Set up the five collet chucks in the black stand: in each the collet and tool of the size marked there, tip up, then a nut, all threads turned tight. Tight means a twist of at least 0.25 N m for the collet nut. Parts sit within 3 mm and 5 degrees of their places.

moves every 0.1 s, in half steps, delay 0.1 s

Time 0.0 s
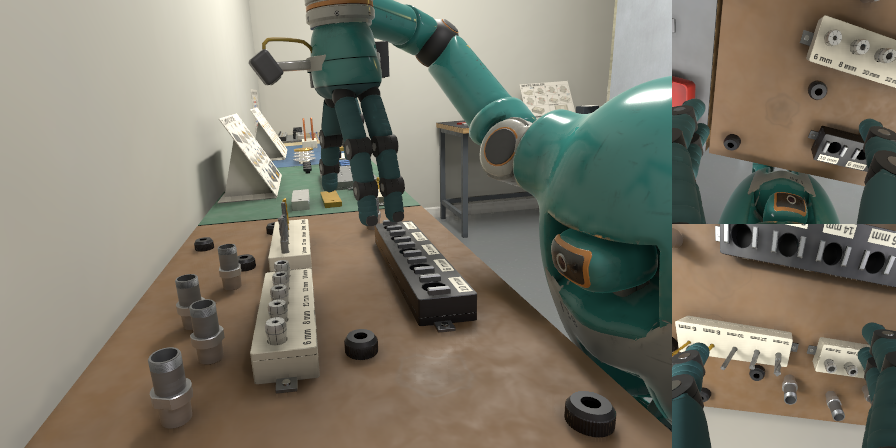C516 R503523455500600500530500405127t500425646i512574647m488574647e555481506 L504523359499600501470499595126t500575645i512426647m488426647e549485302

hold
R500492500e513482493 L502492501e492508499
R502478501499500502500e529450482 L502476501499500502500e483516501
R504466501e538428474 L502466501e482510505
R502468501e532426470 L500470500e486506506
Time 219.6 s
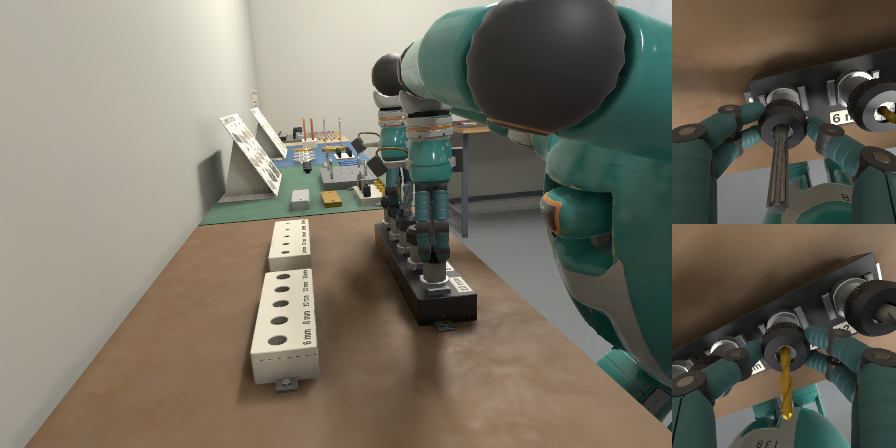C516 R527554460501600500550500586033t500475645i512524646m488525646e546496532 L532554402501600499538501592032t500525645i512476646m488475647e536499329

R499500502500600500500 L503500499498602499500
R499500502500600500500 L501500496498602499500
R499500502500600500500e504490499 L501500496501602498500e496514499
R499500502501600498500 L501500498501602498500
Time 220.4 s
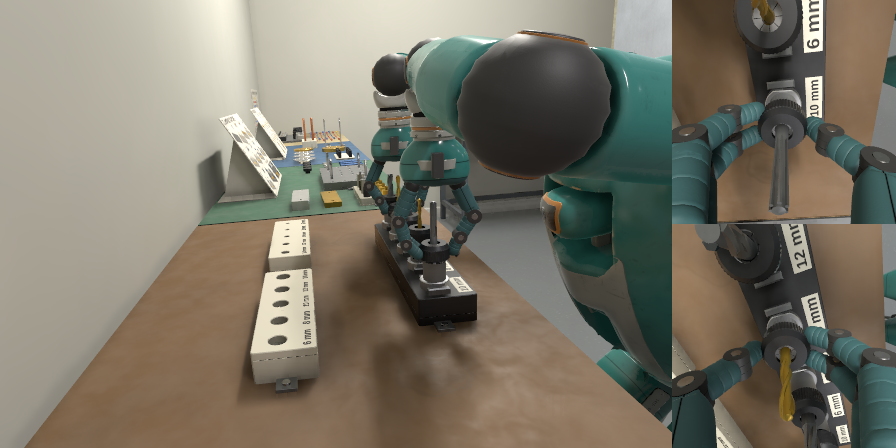C516 R527554461500600499597500474033t500475645i512524646m488525646e547494533 L532554402498600499599501485032t500525645i512476646m488475647e534506329

R502498501500536500500 L501500498500538500500
R501498503500536500500e504492499 L501500498500538500500
R500500500500534500500 L501498498500536500500
R500500500500524500500 L501498498500526500500
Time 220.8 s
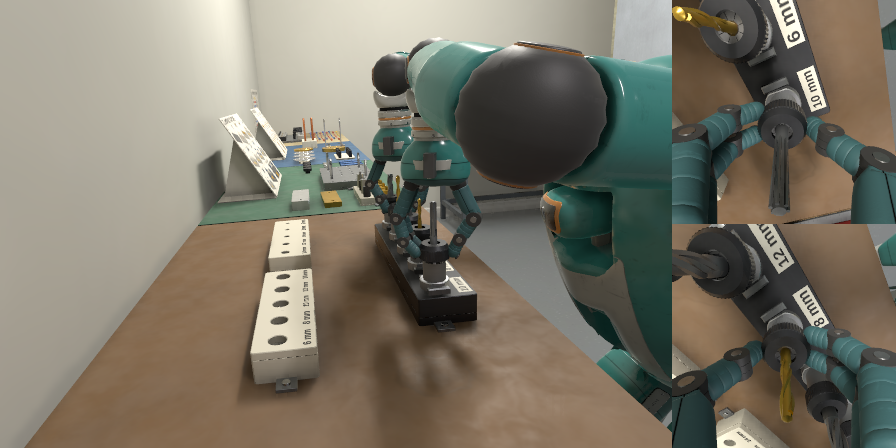C516 R527554461500600499586500450033t500475645i512524646m488525646e548493533 L532554402498600499591502458032t500525645i512476646m488475647e534508329

R500498500500516500500 L499498497500518500500
R500500500500494500500 L500500500500494500500
hold
hold
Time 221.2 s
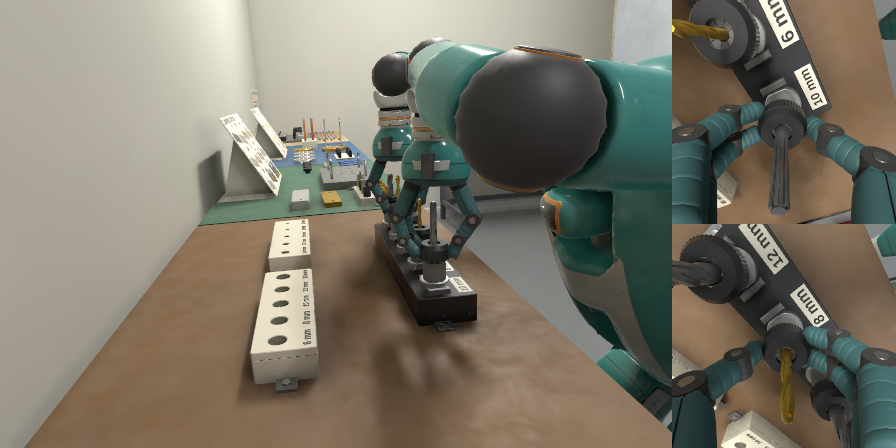C516 R527554461500600499586499449032t500475645i512524646m488525646e548494533 L532554402498600499591502458032t500525645i512476646m488475647e534508329

hold
hold
R500500500500518500500
R500500500500534500500
R500500500500540500500
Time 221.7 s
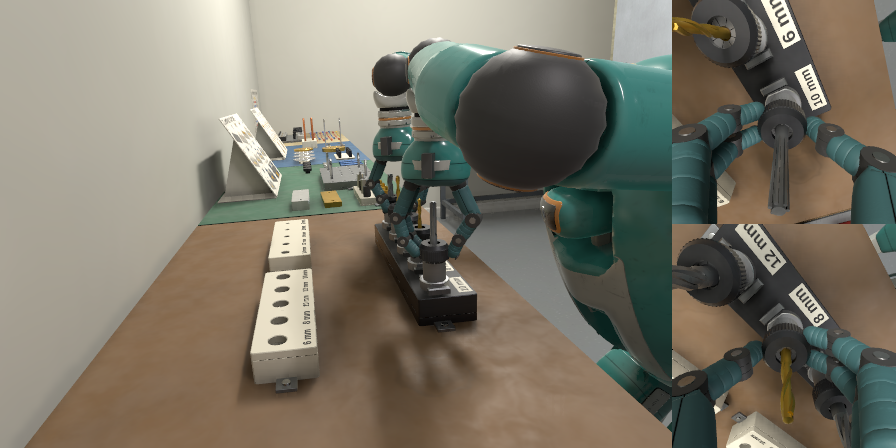C516 R527554461500600499579499439032t500475645i512524646m488525646e548494533 L532554402498600499591502458032t500525645i512476646m488475647e534508329

R500500500500538500500
R500500500500494500500
hold
hold
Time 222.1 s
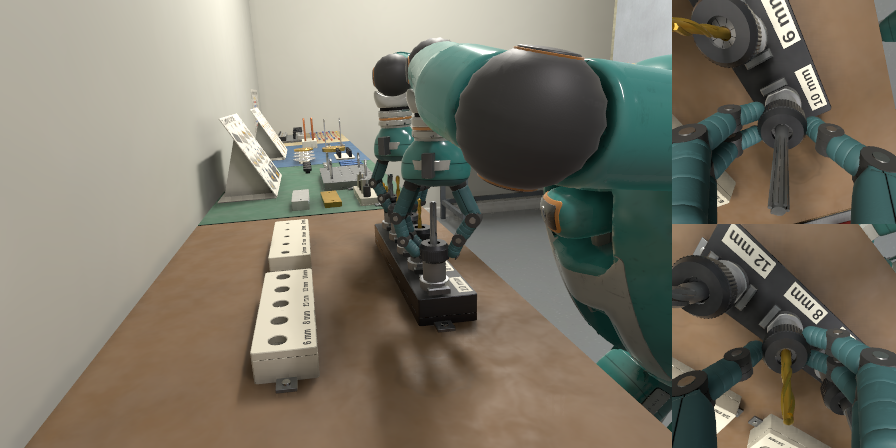C516 R527554461500600499577499436032t500475645i512523646m488525646e548494533 L532554402498600499591502458032t500525645i512476646m488475647e534508329

L500500500
hold
Rt500518494i500488496m500484495 Lt500480492i500515495m500517495
Rt500507498i500495499m500494499 Lt500492498i500506499m500506499
R500496500t500499500i500501500m500501500 L500496500t500501500i500499500m500499500
R500482500t500498500i500502500m500502500 L500480500t500502500i500498500m500498500
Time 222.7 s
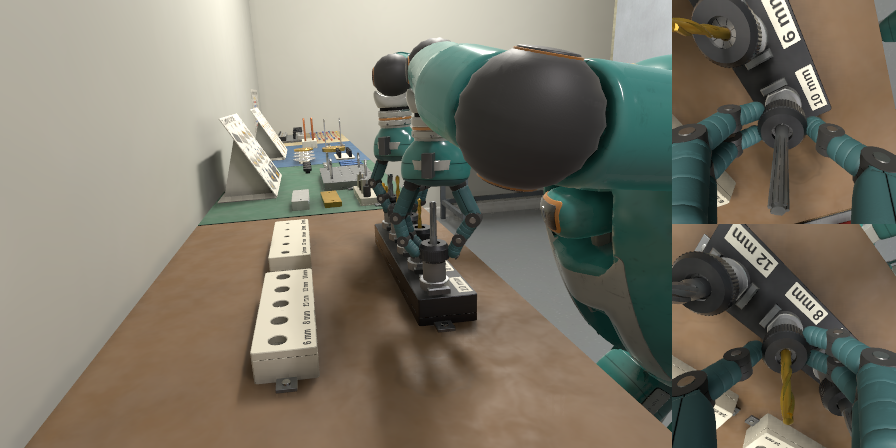C516 R527554461500600499576499435035t500474645i512524646m488526646e548494533 L532554402498600499591502458035t500526645i512475647m488474647e534508329

R500466500t500497500i500503500m500503500 L500462500t500503500i500497500m500497500
R500450500t500497500i500503500m500503500 L500446500t500503500i500497500m500497500e507460504
R502440501t500496500i500505500m500503500 L501436498501500498500t500504500i500495500m500496500e513442498
R508428509502502501500t500496500e505488497 L501422490501498498500e521434494
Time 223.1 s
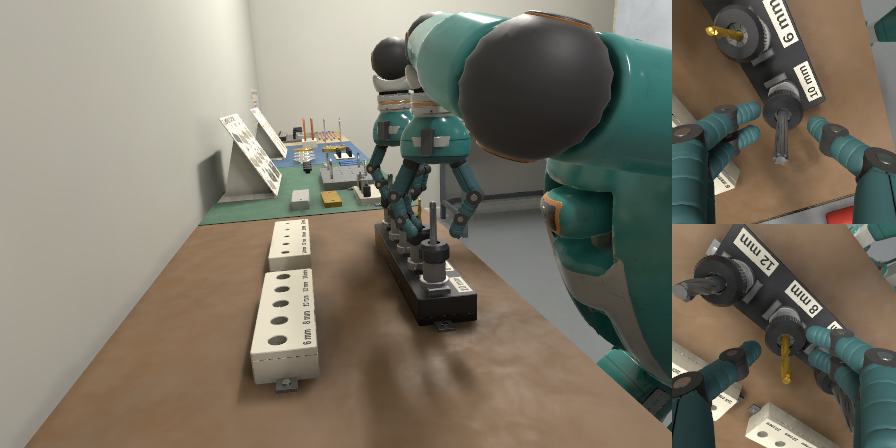C516 R527543461500600499576499435042t500470645i512528646m488530646e549491532 L532543402498600499590501457042t500530645i512471647m488470647e535499329

R517420520i500503500e525474508 L504412480t500502500e532426485
R530426537m500501500e546472521 L514434450500494500500e544446455
R541436549 L524464417500490500500t500501500e549480423
R537452543 L527482402501488498500e555500413
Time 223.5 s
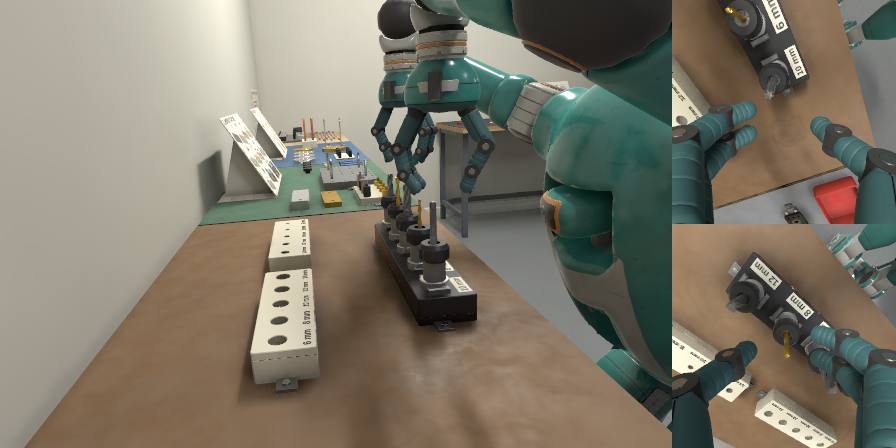C516 R534527469500600499576500435046t500468645i512531646m488531646e558487537 L535529391498600500592502462046t500532645i512469647m488469647e544489319

R524466529 L525484401501488498500e564504411
R512482516 L526486399499488497500e571506415
L527484402499488497500e577506422
R500500500 L526484403501488498500e584508428
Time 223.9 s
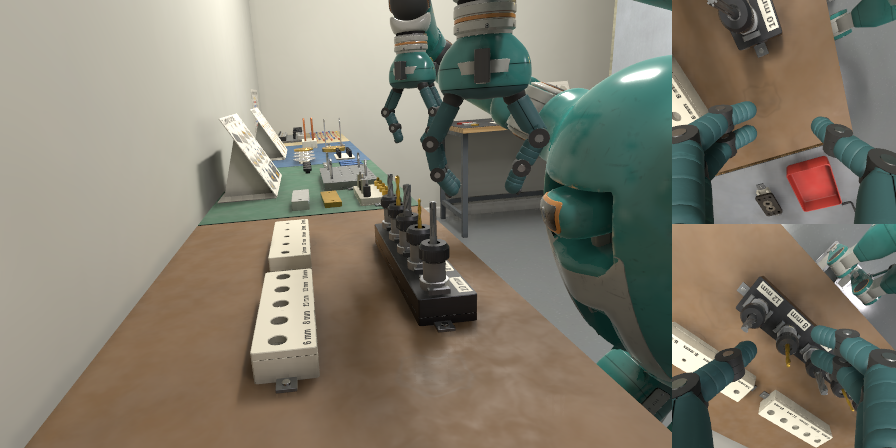C516 R537523473500600499576500435047t500468645i512531646m488531646e562487539 L541525369499600500596501470047t500532645i512469647m488469647e560490300

L525486403498488499500e588508435
L520488423498492499500
L514490448499494497500
L507496473
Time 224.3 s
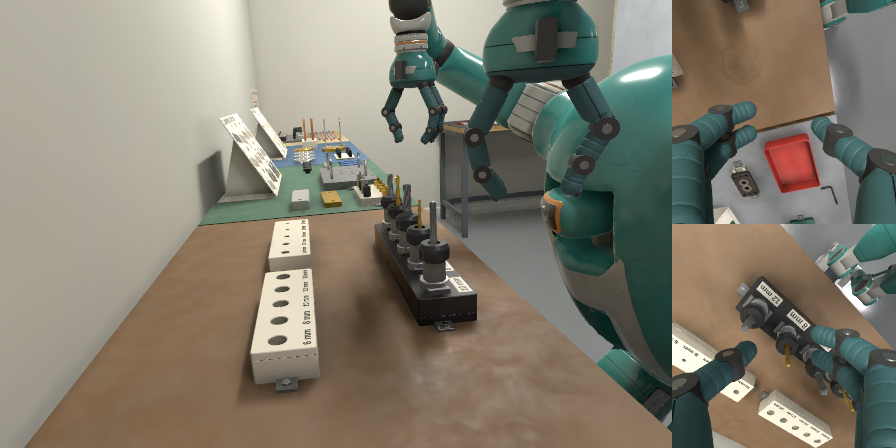C516 R537523473500600500576500435047t500468645i512531646m488531646e562487539 L546523352500600500597500477047t500532645i512469647m488469647e577492289

hold
hold
hold
hold
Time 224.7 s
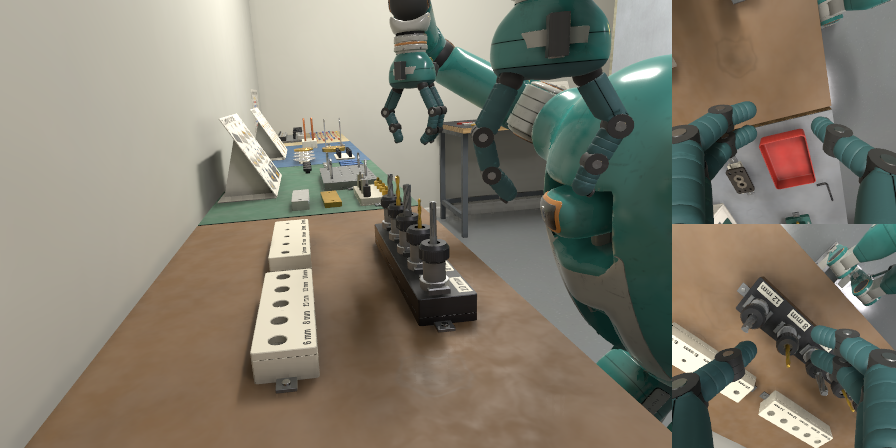C516 R537523473500600500576500435047t500468645i512531646m488531646e562487539 L546523351500600500597500477047t500532645i512469647m488469647e577492289

hold
hold
hold
hold
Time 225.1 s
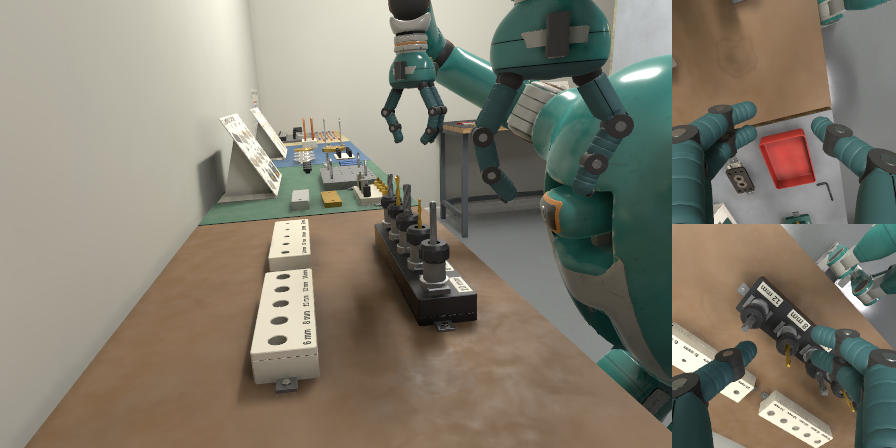C516 R537523473500600500576500435047t500468645i512531646m488531646e562487539 L546523351500600500597500478047t500532645i512469647m488469647e577492289

hold
hold
hold
hold
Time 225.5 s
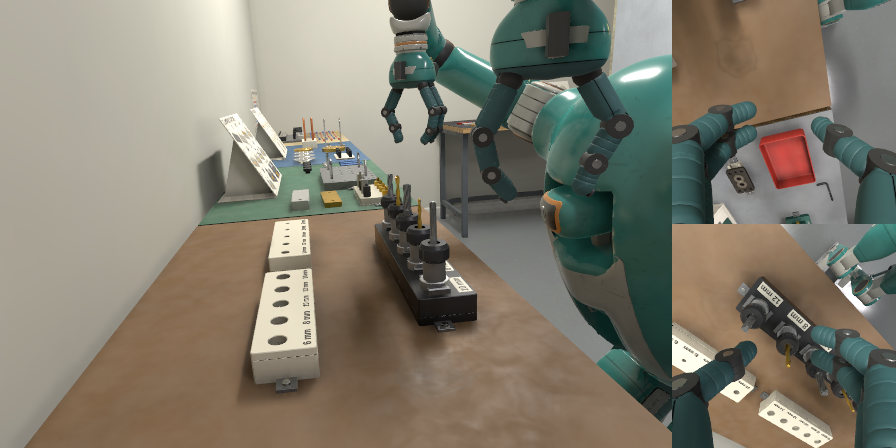C516 R537523473500600500576500435047t500468645i512531646m488531646e562487539 L546523351500600500597500478047t500532645i512469647m488469647e577492289

done
